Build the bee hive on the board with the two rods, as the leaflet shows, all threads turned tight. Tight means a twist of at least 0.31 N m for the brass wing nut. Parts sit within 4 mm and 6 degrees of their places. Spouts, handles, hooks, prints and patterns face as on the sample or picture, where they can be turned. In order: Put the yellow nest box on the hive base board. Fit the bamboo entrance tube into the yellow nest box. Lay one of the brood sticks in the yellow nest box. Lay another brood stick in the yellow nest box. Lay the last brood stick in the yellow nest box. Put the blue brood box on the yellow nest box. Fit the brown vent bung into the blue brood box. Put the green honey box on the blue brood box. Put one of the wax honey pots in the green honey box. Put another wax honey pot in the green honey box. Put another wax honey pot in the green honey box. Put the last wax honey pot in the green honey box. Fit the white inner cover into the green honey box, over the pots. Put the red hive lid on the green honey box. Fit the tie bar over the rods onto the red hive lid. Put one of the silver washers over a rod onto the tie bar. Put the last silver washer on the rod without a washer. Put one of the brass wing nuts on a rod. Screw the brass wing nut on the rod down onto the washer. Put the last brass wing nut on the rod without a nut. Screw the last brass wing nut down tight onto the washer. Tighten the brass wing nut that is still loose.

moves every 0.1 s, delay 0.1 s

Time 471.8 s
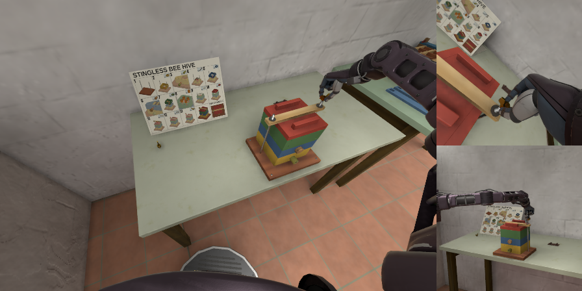C552 R593590374501600502465499594005t513526605i513551606m506537557r492535550l482534546e593543287

hold
hold
hold
R498498498
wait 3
R499502499501500499500
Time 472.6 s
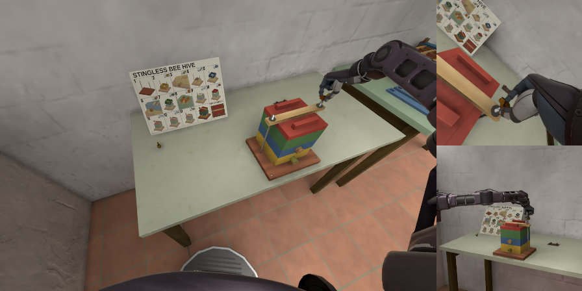C552 R593589374501600502465499594005t513526605i513551606m506537557r492535550l482534546e594543286

R499504498502500499500
R499503497
R500502497501500500500
hold
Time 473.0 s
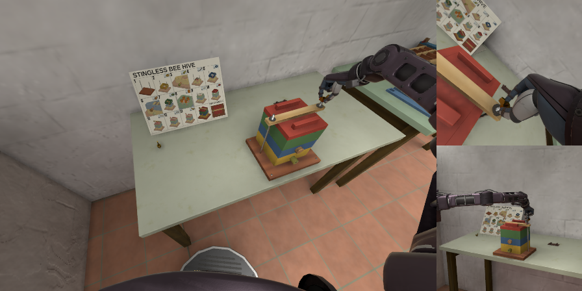C552 R593591374502600504465497594005t513526605i513551606m506537557r492535550l482534546e595543285

R499500500
hold
R498499500
R498499499
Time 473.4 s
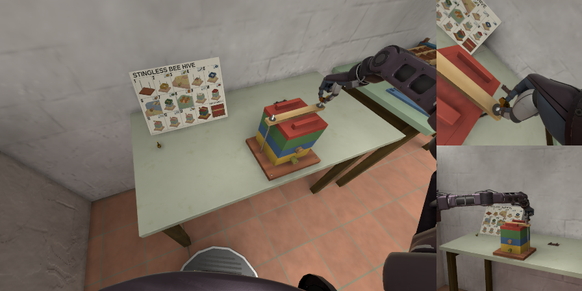C552 R594591374502600504465497594005t513526605i513550606m506537557r492535550l482534546e595544285

R497499499
hold
R498499498
R499499498
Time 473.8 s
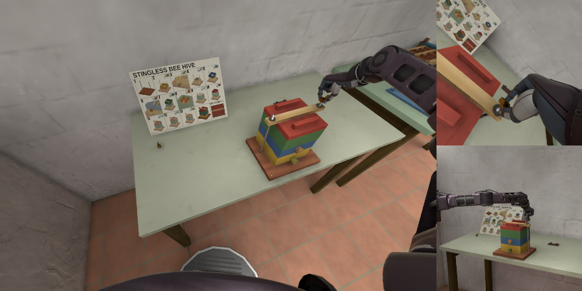C552 R593591374502600504465497594005t513526605i513550606m506537557r492535550l482534546e595543285

R500500498
R500501499
R499501499
hold
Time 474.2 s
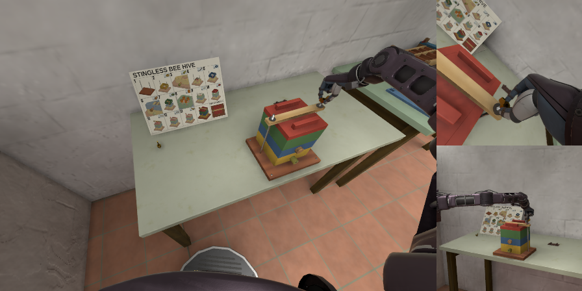C552 R593592374502600504465497594005t513526605i513550606m506537557r492535550l482534546e595544285

R498500499
hold
hold
R499501499
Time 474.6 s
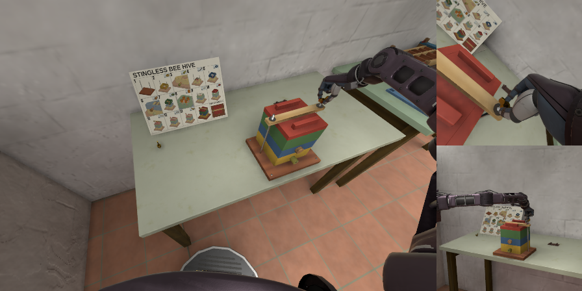C552 R593592374502600504465497594005t513526605i513550606m506537557r492535550l482534546e595544285

R499503499
R498504499
R498504499
R499504499
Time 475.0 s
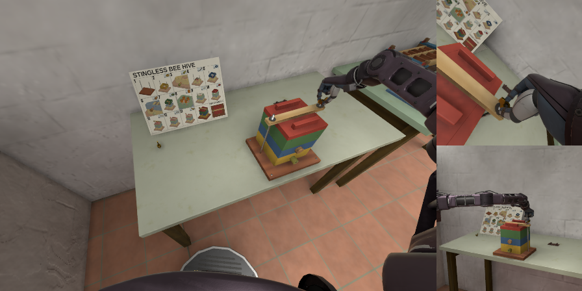C552 R593594374502600504465497594005t513526605i513550606m506537557r492535550l482534546e595545285

R499504499
hold
R499501499
hold
hold
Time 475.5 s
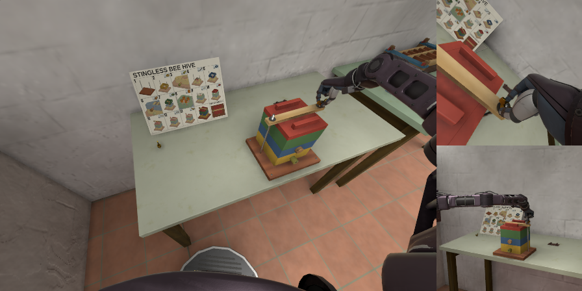C552 R593595374502600504465497594006t513525605i513550605m506537557r492535550l482534546e595546286

hold
Rt500503499i500498499
Rt500499500i500499500
Rt500498500i500502500
Rt500496500i500504500
Rt500490500i500512500m500500501r500500501l500500501
Rt500489500i500513500m500499503r500500502
Rt499493500i499509500r500500503l500500501
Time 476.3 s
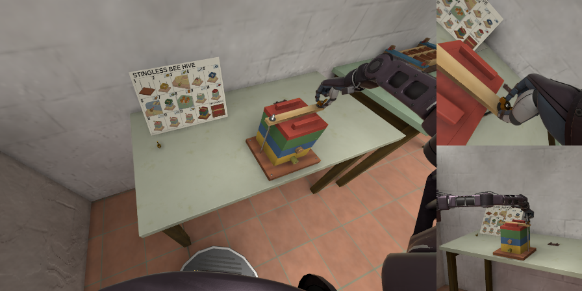C552 R593596374502600504465497594017t513518605i513558606m506537558r492535551l482534547e595546285

Rm500500504l500500501
Rl500500501
Rr500500502l500500501
R499498499t500501500l500500501
R499497499
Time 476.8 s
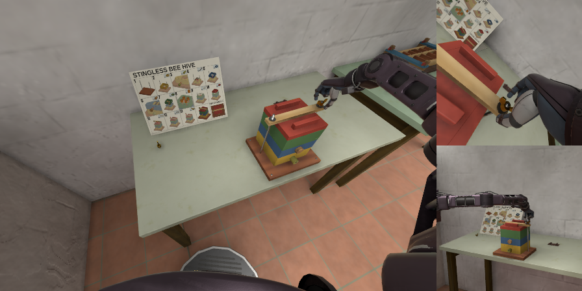C552 R593596374502600504465497594024t512513605i512564605m506537562r492535554l482534548e595546285

R501497497503500501500r500499501l501499502
R506499493508500504500
R512501489512499506500l500499501
R517502489513499507500
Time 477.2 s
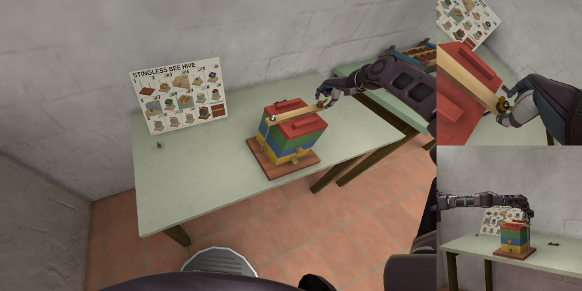C552 R595595373500600509465492593024t513514605i512564605m506537562r492534555l482533550e598546282

R515501488510500506500
R510500487
R503500484
R498499482
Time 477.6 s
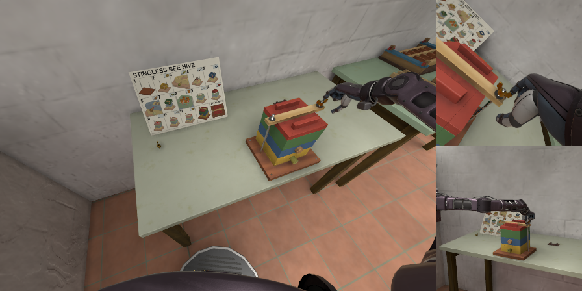C552 R600596369492597522466476591025t513514605i512567606m506537562r492534555l482533550e604551274

R492499484i500496500e509495484
R486499488e506494490
R481499494i501495500e503494495
R479499501e499496502
